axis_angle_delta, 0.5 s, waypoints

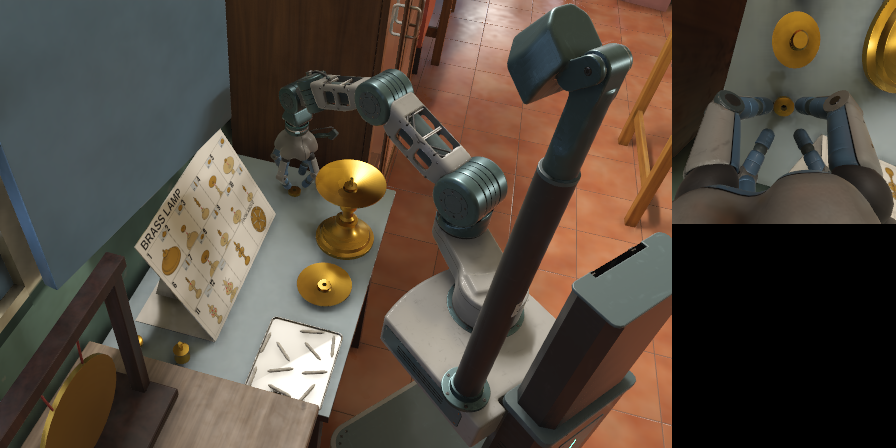R 711 50 61, 0 0 -100, -40 92 0, 47, tips 0 -33 157, 33 0 158, 0 33 158, -33 0 158. Base. Camera -376 748 1217, 55 -43 -72, -56 -83 7

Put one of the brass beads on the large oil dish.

position: 0.0 0.0 -4.5; gripper: 4.7; thumb: 0.0 0.0 0.0; index: 0.0 0.0 0.0; middle: 0.0 -0.1 -0.1; ring: 0.0 0.0 -0.1
